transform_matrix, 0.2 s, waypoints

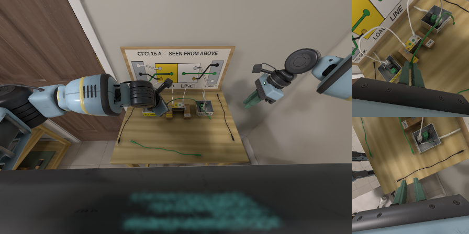R 470 -324 184, 6 33 -94, 98 -22 -1, 18. L 500 43 151, 55 -25 -80, -78 -49 -38, 7. Base. Head -1 52. Camera 113 -2 556, 61 -1 -79, -2 -100 0
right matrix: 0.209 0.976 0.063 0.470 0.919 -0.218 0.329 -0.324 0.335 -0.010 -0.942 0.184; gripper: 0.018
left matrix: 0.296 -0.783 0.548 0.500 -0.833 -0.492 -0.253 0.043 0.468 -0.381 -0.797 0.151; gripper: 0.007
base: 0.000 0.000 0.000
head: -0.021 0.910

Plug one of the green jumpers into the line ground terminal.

right matrix: 0.208 0.976 0.064 0.470 0.919 -0.218 0.329 -0.324 0.335 -0.010 -0.942 0.184
left matrix: 0.313 -0.728 0.610 0.516 -0.739 -0.590 -0.325 0.024 0.597 -0.349 -0.723 0.142; gripper: 0.000
